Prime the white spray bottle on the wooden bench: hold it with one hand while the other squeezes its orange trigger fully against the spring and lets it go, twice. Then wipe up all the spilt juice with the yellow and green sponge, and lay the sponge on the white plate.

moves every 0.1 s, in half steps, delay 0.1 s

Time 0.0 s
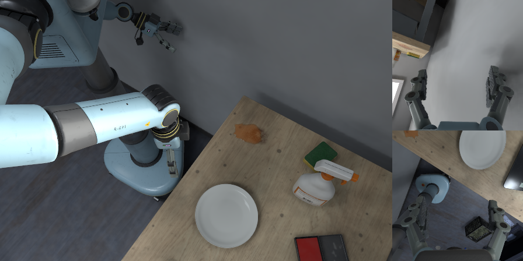C563 R471677326501600500499500400104e419572289 L462728467581554478512520597104e340672476

hold
R500502500 L500502500
R500510500e500510500 L500510500e500510500
R500518500e499522499 L500520500e500520500
R499528501e499532499 L500528500e500532500
R499536501e500538500 L500536500e500538500
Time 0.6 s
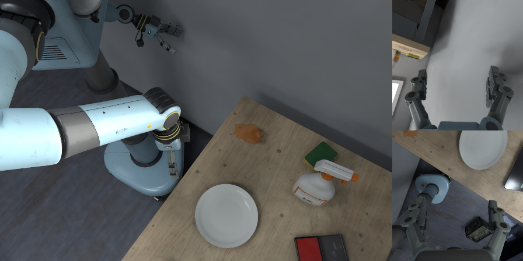C563 R471680326501600500499500400104e419574289 L462731467581554478512520597104e340674476

R500546500e504542501 L500546500e501542501
R500552500e509542502 L500552500e503544503
R500550500e507542501 L499548501e501542501
R500544500e503542500 L499544501e500542500
R500540500e499542499 L499540501e500540500
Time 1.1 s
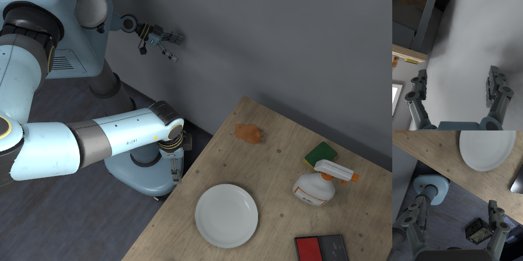C563 R471693326500600500499500400104e420585290 L462743467581554478512520597104e340685476

R500536500e497542497 L500538500e500540500
R500536500e497542497 L500536500e499540499
R499540501e499542499 L500540500e500540497
R499540501e499542499 L499540499e500540500
R500538500e499542499 L500540500e500540500
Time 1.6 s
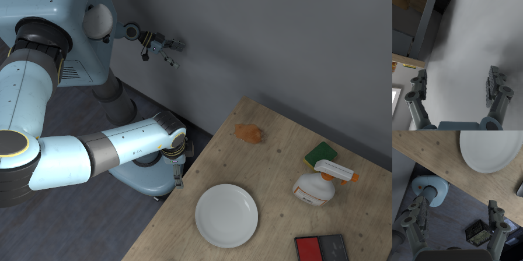C563 R471704326501600500499500400104e420596289 L462754467581554478512520597104e340696477

R500540500e501542499 L500542500e500540500
R500542500e501544499 L500540500e500540500
R500540500e497546497 L499538501e499540499
R500540500e496548496 L499540501e500540500
R499540501e498546496 L500542500e500540500
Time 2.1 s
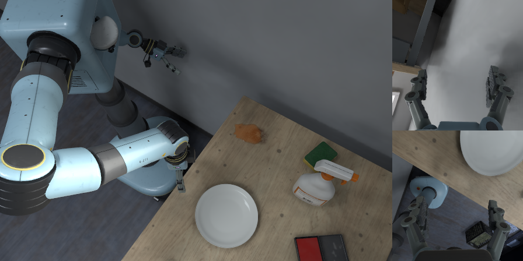C563 R471715326500600500499500400104e420608289 L462765467581554478512520597104e340706476

R499538501e497544497 L500540500e501540499
R500538500e497546497 L500538500e499538499
R500538500e496546496 L500538500e499538499
R500540500e498546496 L500540500e500538500
R500540500e498546496 L500540500e500538500
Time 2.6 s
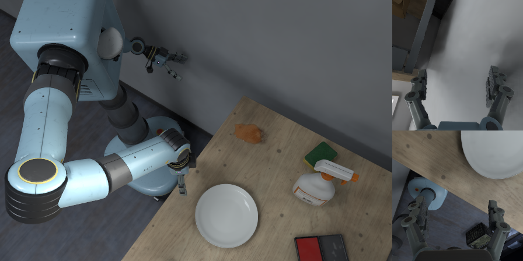C563 R471725326501600500499500400104e419620288 L462776467581554478512520597104e341716476

R500540500e497548495 L499540501e500538500
R500538500e494550495 L500538500e500538500
R500536500e493552493 L500536500e500538497
R500530500e487556491 L500530500e498536496
R500520500e487546491 L500520500e497528497
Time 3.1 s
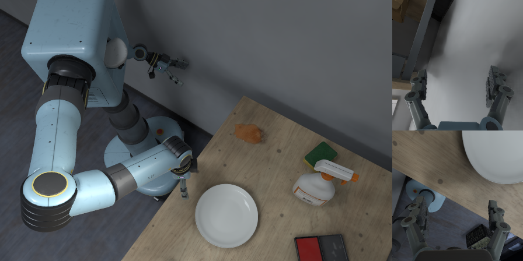C563 R471736326500600500499500400104e418633286 L462786467581554478512520597104e341727476

Re493524496 L500508500e499514499
R499502501
hold
hold
hold
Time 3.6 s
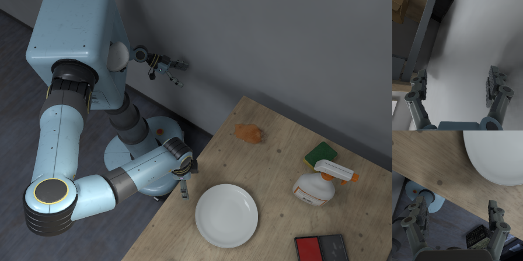C563 R471737326501600500499500400104e416639285 L462787467581554478512521597104e340730476

R508500497500502494500 L500502500
R518496495499502489500 L500502500497500500500
R533494490502504480500 L500502497496498502500
R550492486501506472500 L500504497495498503500
R560492484501508466500 L501504496492498503500
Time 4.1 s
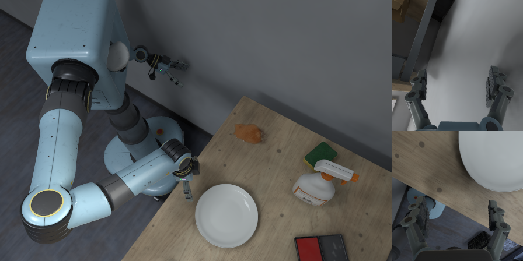C563 R476736324511599500497501400104e412646282 L462788467581555478511523597104e341730476

R564490485499510465500e462636485 L502504494489498503500
R560490489498510469500e472672502 L502504494489498503500
R555492492496510475500e485664516 L501504496489498503500
R552492495496508475500e503632524 L501504496490498505500
R563490495494510473500 L504504496489498503500
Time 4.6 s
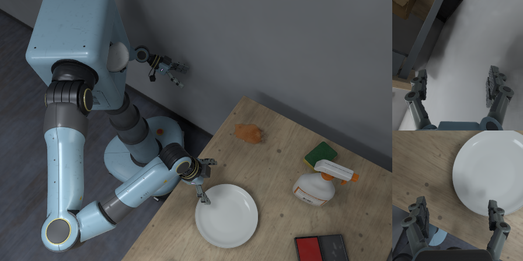C563 R491734321537593497488502401104e403684280 L463789466579555474509532594104e342732478

R576488493494514468500 L504506493486498504500
R585488495492516466500 L502508491485498505500
R589484496491516468500 L504506493486498506500
R591484500491518468500 L502506494486498506500
R592484502490520467500 L502506494485496505500
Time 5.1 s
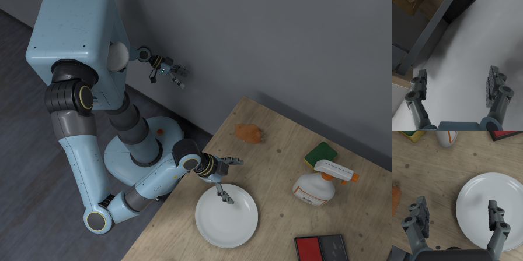C563 R512730320559579487477501403104e412718296 L464791464577555469505543590104e343733479

R592480504488520468500 L502506491485496505500
R594478506487520470500 L504504493485498505500
R594478506486522471500 L502504494486498506500
R594478509486522471500 L501506496488498505500
R591478509484522473500 L501504496492498503500
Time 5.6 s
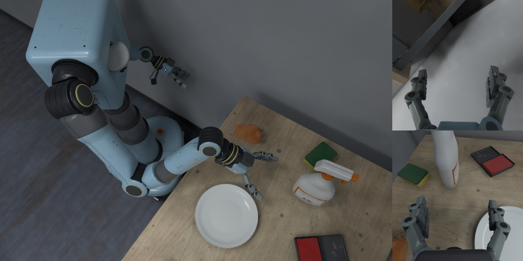C563 R537725321573560467459500409104e430738328 L464792462575555464499555583104e345735481

R586478509486522474500 L503502497493500502500
R567482509489516479500 L503500497495500503500
R544488507491510486500 L500500497496500502500
R520494502
R506496500
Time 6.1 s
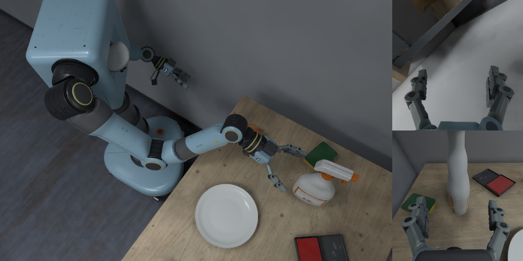C563 R555721323576543452446500416104e443739350 L465793461575555462498560580104e346736482

L500500500
hold
hold
R509506492
R522512485
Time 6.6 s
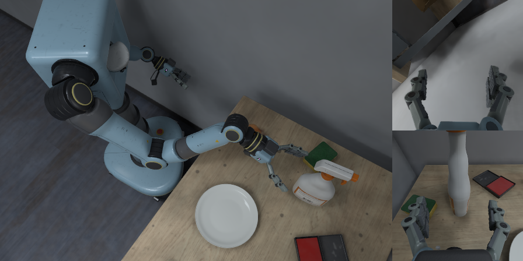C563 R555721323576543452447500415104e443739351 L465793461575554462498560580104e346736482

R541522472
R554530463500500500487
R554530460500498500500
R542528465501496499477
R530520473
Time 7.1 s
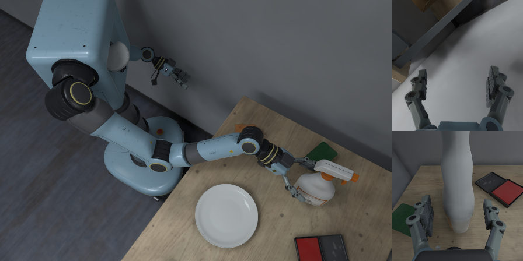C563 R567728315577543452447500415088e449734347 L465793461575555462498560580104e346736482

R523514483
R514506494500498500500
hold
hold
R499500499500500500466
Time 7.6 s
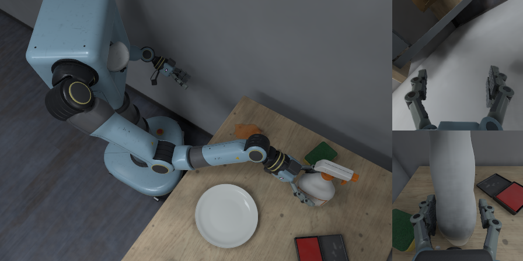C563 R571731311578542453448500414078e451731344 L465793461575555462498560580104e346736482

hold
hold
hold
hold
hold
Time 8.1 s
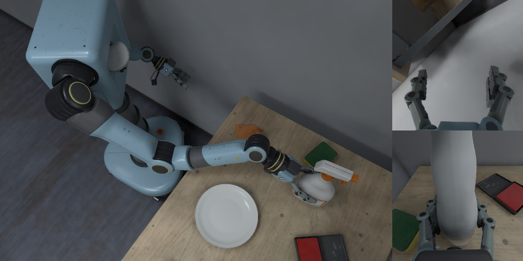C563 R571731311578542453448500414055e451731344 L465793461575555462498560580104e346736482

hold
hold
R499484501 L501500499496498502500
R498468506 L501502496492498503500
R489448525499494501500 L501504493483498507500
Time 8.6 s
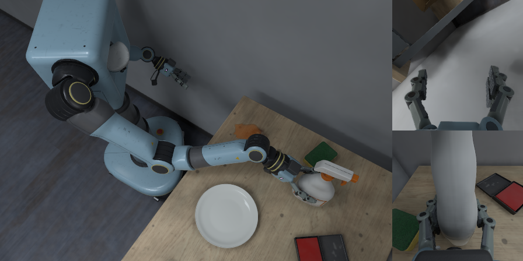C563 R571730311577543453448500415055e451731344 L465793461574554461496561579104e347736482

R475442550502488504500 L502506491478496510500
R458448575503482505500 L505506488474494511500
R449460588504478504500 L506506487472494513500
R439474593504474501500 L505508486471494514500
R435482592504470498500 L505508486471494514500
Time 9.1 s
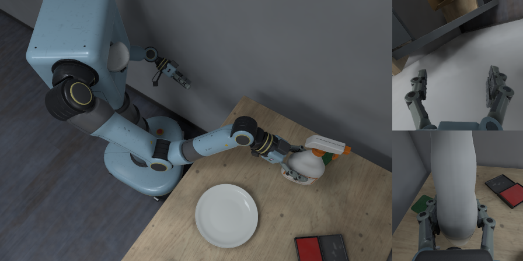C563 R562719328581547466461500408055e449734347 L467795458571553453486576564104e350738484

R430488591504468496500 L505506486471494514500
R429492589507468493500 L505506488472494513500
R427494588508468491500 L506506487472494513500
R427494588505468491500 L506506487471494514500
R426494587505468491500 L506504487473494516500
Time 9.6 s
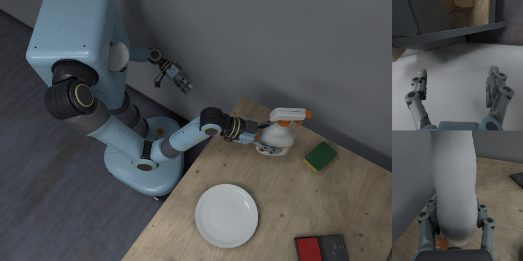C563 R543718351590544492488505401055e434744352 L468797454567548444472587541104e354741486

R424496588507468493500 L505504488474494514500
R423498587508468494500 L503506487472494513500
R423502587507468495500 L506506487471494514500
R423506587505468494500 L508504488473496516500
R422512585507466495500 L506504487473496516500
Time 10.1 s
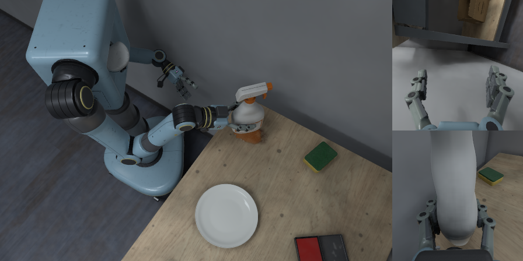C563 R524719373590539519517510402055e416751360 L470798450565542436458589516104e359743487

R423520584507466495500 L506504487472494513500
R425528581507464495500 L506506487473494516500
R431542578507464495500 L508504488473494516500
R438556570505466497500 L508504488473494516500
R451574561504470498500 L505504488473494516500
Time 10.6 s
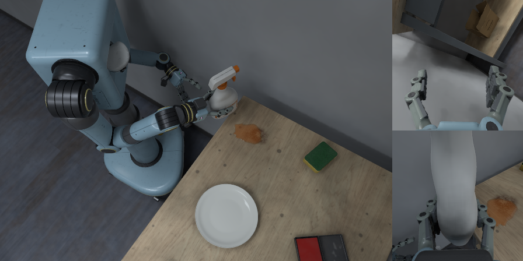C563 R505728394582533547546512412055e394753373 L472800447563533430445583491104e364746487

R462586552501474499500 L505504488474494514500
R473596543499478499500 L508504488474494514500
R479602535496480499500 L508504488473494516500
R486604531496484499500 L509504490473494516500
R487604526494486500500 L508504491473494516500
